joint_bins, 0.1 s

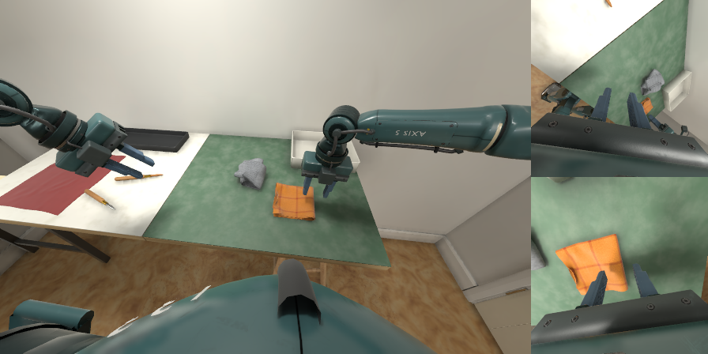R joints 101 29 -106 99 -82 74 -112, 459 -88 796, 2 5 -100, -1 -100 -5, 46. L joints 86 95 -74 124 -75 71 -106, 384 338 903, 36 -36 -86, 61 -61 51, 30. Torso joints 245. Base. Camera 110 11 1176, 71 9 -70, 13 -99 0

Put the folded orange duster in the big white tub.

124 127 125 127 124 124 129 108 128 128 128 128 128 128 128 69 128 128 128 128
